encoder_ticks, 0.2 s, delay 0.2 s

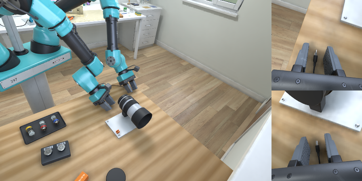R joints -20 60 103 40 -31 137, 674 -5 22, 72 15 -68, 20 -98 0, 34. L joints -4 53 107 17 -27 144, 701 179 22, 72 -15 -68, -21 -98 0, 34. Camera 994 -454 599, -30 71 -64, 86 49 13
1820,2727,3215,2504,1691,3603,34,2006,2651,3267,2246,1742,3686,34

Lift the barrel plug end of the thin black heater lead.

1820,2729,3214,2496,1692,3607,0,2006,2653,3267,2245,1741,3687,0
